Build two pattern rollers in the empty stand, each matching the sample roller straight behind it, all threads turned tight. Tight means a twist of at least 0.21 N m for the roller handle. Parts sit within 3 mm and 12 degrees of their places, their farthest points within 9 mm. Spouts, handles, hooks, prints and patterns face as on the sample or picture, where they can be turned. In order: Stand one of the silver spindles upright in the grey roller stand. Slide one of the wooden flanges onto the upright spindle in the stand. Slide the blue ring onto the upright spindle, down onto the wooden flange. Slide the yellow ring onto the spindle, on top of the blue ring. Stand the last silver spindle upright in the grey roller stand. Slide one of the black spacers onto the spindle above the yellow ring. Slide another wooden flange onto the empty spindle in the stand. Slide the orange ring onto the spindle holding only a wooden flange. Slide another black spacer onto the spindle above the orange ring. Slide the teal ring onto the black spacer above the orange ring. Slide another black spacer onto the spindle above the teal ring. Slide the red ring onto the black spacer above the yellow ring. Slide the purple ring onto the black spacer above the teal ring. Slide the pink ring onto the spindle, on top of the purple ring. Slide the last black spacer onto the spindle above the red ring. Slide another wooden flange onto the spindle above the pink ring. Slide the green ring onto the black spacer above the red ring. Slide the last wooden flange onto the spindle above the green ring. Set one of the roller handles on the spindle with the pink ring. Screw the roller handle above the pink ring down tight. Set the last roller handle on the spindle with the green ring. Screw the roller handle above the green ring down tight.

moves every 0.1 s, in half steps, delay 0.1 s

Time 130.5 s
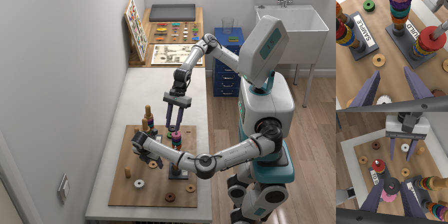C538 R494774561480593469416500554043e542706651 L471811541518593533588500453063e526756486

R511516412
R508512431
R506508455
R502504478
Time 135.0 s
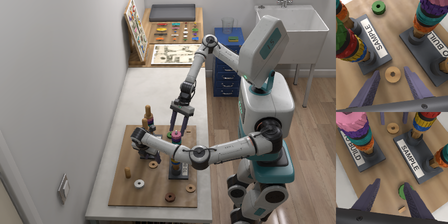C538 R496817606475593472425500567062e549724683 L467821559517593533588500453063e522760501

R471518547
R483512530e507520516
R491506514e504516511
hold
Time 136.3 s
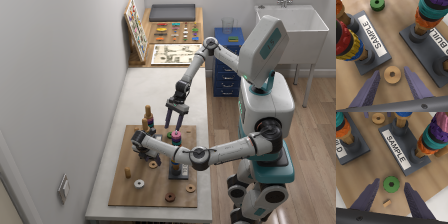C538 R491820613474593473427500568065e551728687 L467827559518593533588500453063e522763502

L500510500500500500460
L500506500500500500460
hold
L500502500500500500460
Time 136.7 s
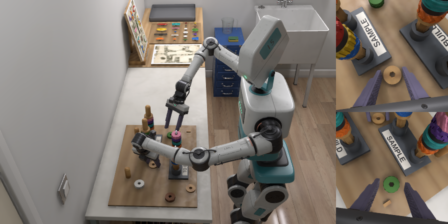C538 R491820613474593473427500568065e551728687 L467829559518593533588500453046e522764503

L500502500500500500490
L500502500500500500490
L500502500500500500490
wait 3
L500490500
L500476500500498500500
L506454502500496500500
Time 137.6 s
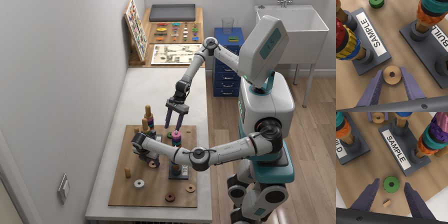C538 R491820613474593473427500568065e551728687 L467828559518593533588500453046e522763503

L515434504500496500500
L524416509500492500500
L531406513501490498500
L534402513501488498500
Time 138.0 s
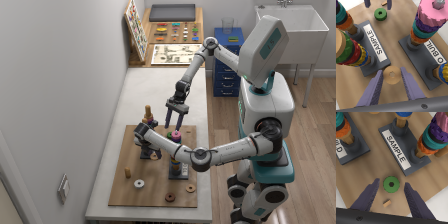C538 R491820613474593472427500568065e551728687 L472810561515593534591500459046e523756495

L534402513501488498500
L535404514501488498500
L540406515498488499500
L553418521498488499500
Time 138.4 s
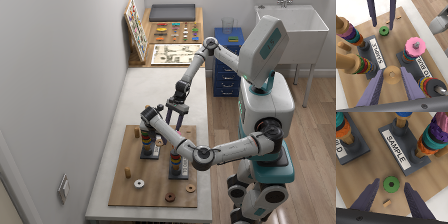C538 R491820613474593472427500568065e551728687 L480789564512593535595500468046e524748490

L565432525501488498500
L569456527501490498500
L565476525501490498500e508484481
L549490520e506488487
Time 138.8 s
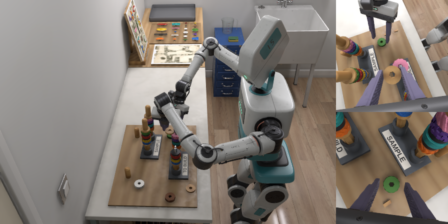C538 R491820613474593472427500568065e551728687 L493778569509593536597500475046e525744487

L531496510500496497500e502500494
L515500504
hold
hold
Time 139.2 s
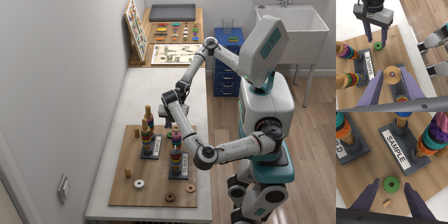C538 R491820613474593473427500568065e551728687 L498778571509593536597499478046e526743486

hold
R500508500 L499510502
R500518500 L499520502
R500530500 L500526500
R500534500e491524498 L500528500
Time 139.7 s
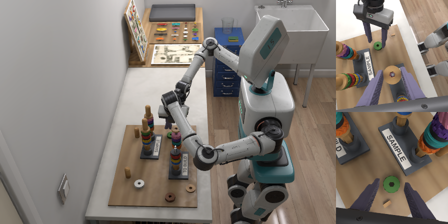C538 R491823613474593473427500568065e550730686 L498780572509593536597499478046e526745485

R500530500e495528503 L500526500
R500522500500502500460e496522502 L500522500
R500512500500502500460e497514500 L501512498
R500506500500500500460 L500504497
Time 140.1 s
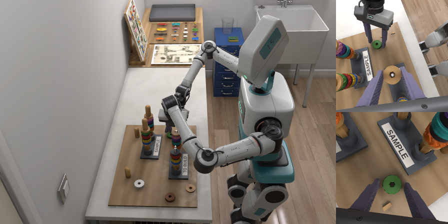C538 R491829613474593473427500568065e549735686 L498786572509593536597499478046e526747484

hold
hold
R500500500500500500490
R500500500500500500490
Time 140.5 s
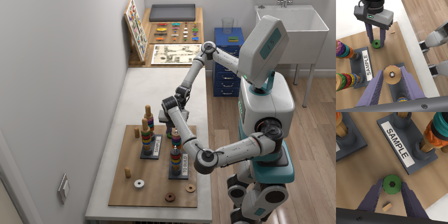C538 R491829613474593473427500568048e549735687 L498786571509593536597499478046e526747484

R500500500500500500490
hold
hold
L500500500500500500515
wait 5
R500494500 L498498496
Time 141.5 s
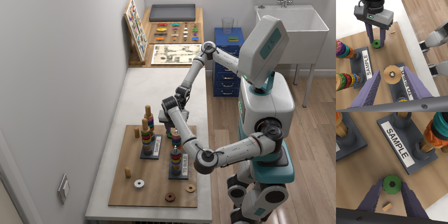C538 R491829613474593473427500568048e549735687 L498786571509593536597499478061e526747484

R500484500 L496494489
R498468493500498500500 L495484475
R494450482500494500500 L495476459
R490436465500490500500 L510478448
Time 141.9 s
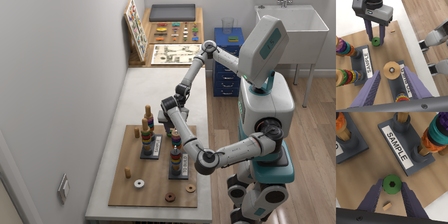C538 R491824612475593472426500567048e549734687 L498783567509593536597499478061e527747483

R483426449500486500500 L536486444
R478422440500484500500 L559496442
R477420437500484500500e475470455 L571504440500500500500
R479422438500484500500e476468451 L568516437
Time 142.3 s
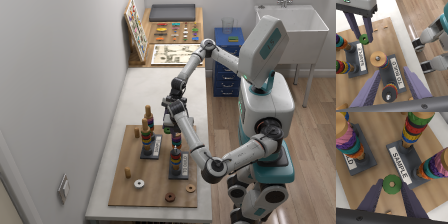C538 R486806599478593470419500558048e545726679 L509781553508593536598500478061e536747467

R479420438500484500500 L556534433
R479422435500484500500 L537552431
R479424435500484500500 L514568436
R487430432499482502500 L500578440
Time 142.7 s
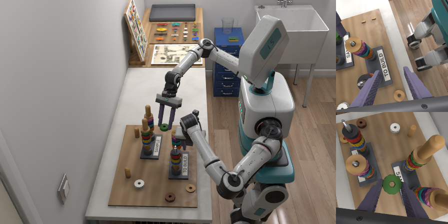C538 R483791587482593468413500549048e541722670 L517789541508593537598500478061e546751456

R497438422499482502500 L492580444
R512454414500482500500 L491580445
R527472408500482500500 L489580444e542508475
R537488406499482502500 L488576449
